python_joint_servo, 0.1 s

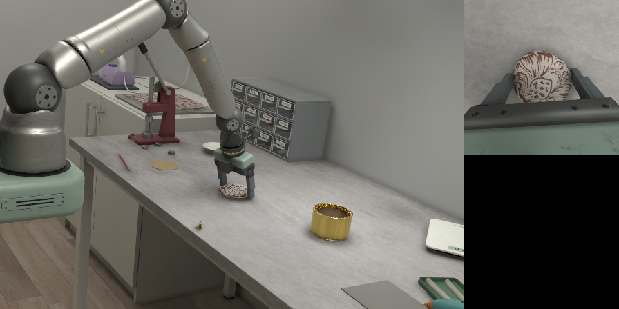R joints -11 55 -6 93 29 15 147, 660 84 18, 31 8 -95, 26 -97 0, 94. Torso joints 536. Base. Camera -359 -1288 610, 56 78 -28, 83 -55 12
arm.servo_j([-0.199, 0.958, -0.112, 1.627, 0.507, 0.270, 2.558])
arm.gripper.move(0.094)
torso.move(0.536)
base.move(0.000, 0.000, 0.000)

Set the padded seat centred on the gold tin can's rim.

arm.servo_j([-0.200, 0.899, -0.127, 1.643, 0.475, 0.314, 2.583])
arm.gripper.move(0.092)
torso.move(0.534)
